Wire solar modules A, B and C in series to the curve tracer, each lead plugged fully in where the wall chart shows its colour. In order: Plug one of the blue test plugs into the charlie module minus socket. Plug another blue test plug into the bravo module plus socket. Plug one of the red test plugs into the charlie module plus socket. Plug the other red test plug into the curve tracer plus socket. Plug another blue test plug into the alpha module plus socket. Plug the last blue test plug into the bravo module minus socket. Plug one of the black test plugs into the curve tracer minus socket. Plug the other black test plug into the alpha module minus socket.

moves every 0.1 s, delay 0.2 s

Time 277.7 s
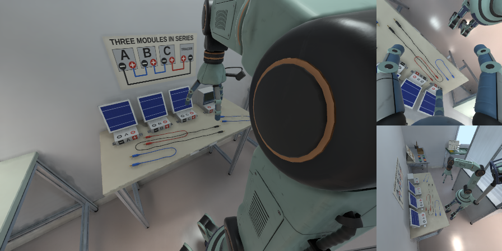C539 R518559356500600500430501429142t500418647i571541647m429541647e527510270

hold
B500498500
B499494500
B497489500
B496483500
B495478501
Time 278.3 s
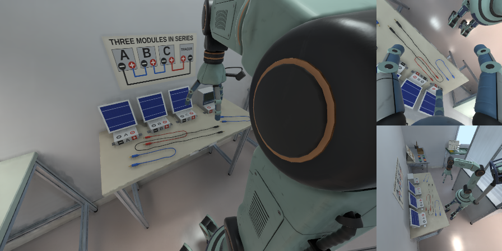C539 R518559356501600501430501429142t500418647i571541647m429541647e527510270

B494474501
B493470501
B492467500
B492466501
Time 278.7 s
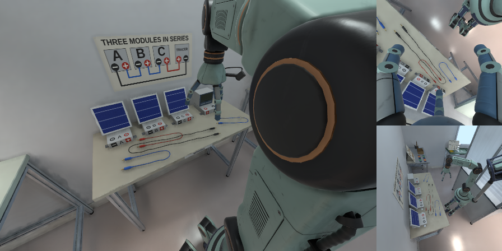C539 R518559356501600501430501429142t500418647i571541647m429541647e527510270

B492464501
B492464501
B492466500
B492468500
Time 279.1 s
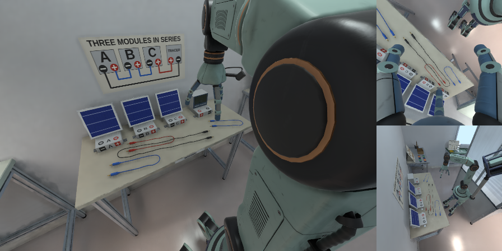C539 R518559356500600501430501429142t500418647i571541647m429541647e526510270

B493470501
B494473501
B495478501
B496483500
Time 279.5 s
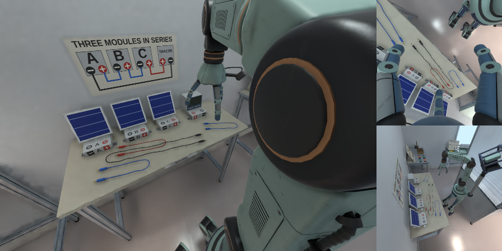C539 R518559356500600500430501429142t500418647i571541647m429541647e526510270

B497488500
B498493500
hold
hold
